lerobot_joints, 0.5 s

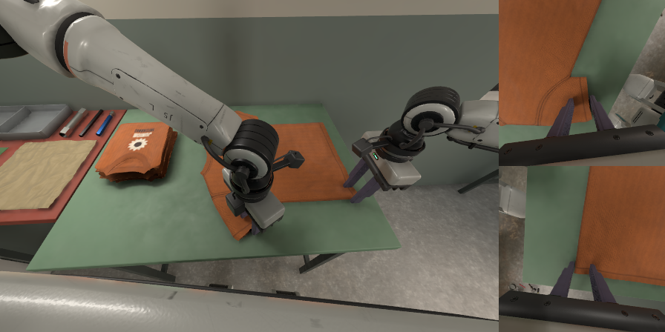R joints 97 59 -103 116 -91 82 -42, 408 -258 814, 1 0 -100, 99 15 1, 37. L joints 114 10 -116 121 -79 61 52, 301 17 814, 1 0 -100, -76 -65 -1, 39. Torso joints 275. Base. Head 5 52. Camera 144 7 1237, 61 5 -79, 9 -100 0
{"right_j1.pos": 96.5, "right_j2.pos": 58.7, "right_j3.pos": -103.0, "right_j4.pos": 115.8, "right_j5.pos": -90.6, "right_j6.pos": 81.6, "right_j7.pos": -41.7, "right_grip.pos": 29, "left_j1.pos": 113.5, "left_j2.pos": 10.3, "left_j3.pos": -115.6, "left_j4.pos": 120.5, "left_j5.pos": -79.1, "left_j6.pos": 61.2, "left_j7.pos": 52.4, "left_grip.pos": 31, "t1.pos": 274.8, "forward.pos": 0.0, "left.pos": 0.0, "turn_left.pos": 0.0, "pan.pos": 4.9, "tilt.pos": 52.0}

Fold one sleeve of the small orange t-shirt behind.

{"right_j1.pos": 96.1, "right_j2.pos": 57.9, "right_j3.pos": -103.1, "right_j4.pos": 114.5, "right_j5.pos": -90.3, "right_j6.pos": 81.6, "right_j7.pos": -42.2, "right_grip.pos": 20, "left_j1.pos": 113.0, "left_j2.pos": 11.2, "left_j3.pos": -116.1, "left_j4.pos": 120.0, "left_j5.pos": -79.0, "left_j6.pos": 61.2, "left_j7.pos": 50.9, "left_grip.pos": 21, "t1.pos": 274.5, "forward.pos": -0.2, "left.pos": 0.0, "turn_left.pos": 0.0, "pan.pos": 4.8, "tilt.pos": 52.0}
